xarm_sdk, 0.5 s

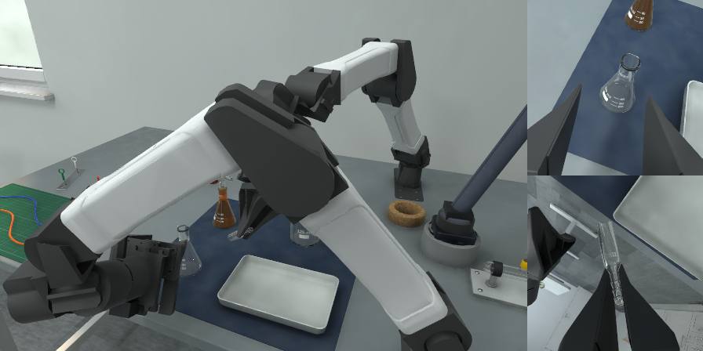R 352 212 113, 13 63 -76, -73 -46 -51, 9. L 476 249 92, 12 -83 -54, -99 -11 -4, 60. Camera 177 657 441, 27 -86 -43, -95 -30 0
right.set_servo_cartesian([351.7, 212.1, 113.4, -146.2, 23.6, -42.8])
right.set_gripper_position(102)
left.set_servo_cartesian([476.3, 249.5, 92.2, -175.5, -56.9, -87.4])
left.set_gripper_position(675)

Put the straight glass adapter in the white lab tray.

right.set_servo_cartesian([300.9, 218.8, 73.0, -158.4, -2.8, -15.5])
right.set_gripper_position(58)
left.set_servo_cartesian([464.0, 321.2, 114.3, -176.8, -57.1, -81.1])
